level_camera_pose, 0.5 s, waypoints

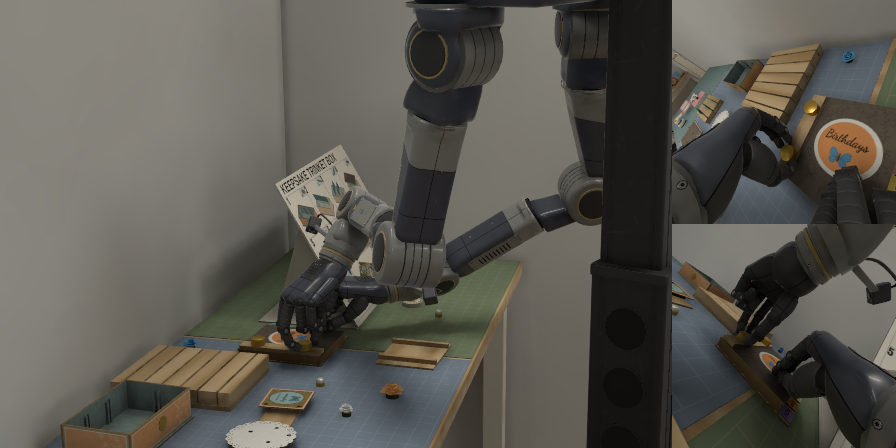R -44 652 1860, -64 75 -17, -73 -66 -18, 0, tips 15 50 121, 25 52 126, 7 54 127, -10 41 61, -22 40 56. L -68 639 1775, -1 100 -1, 80 1 61, 25, tips 14 -27 124, 24 -67 125, 6 -67 125, -10 -41 66, -22 -39 59. Base. Camera 678, -1 24 97, 100 2 0
R489663715436575483427434482000t500500500i500500500m500500500r500500500l500500500 L483660694499600499580501561025t500500500i500500500m500500500r500500500l500500500 B500500500

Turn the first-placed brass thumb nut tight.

R490665715438577484426436482000t501497501i498493498m499492496 L483660694500600500581500559017t501495500i500505500m500504500
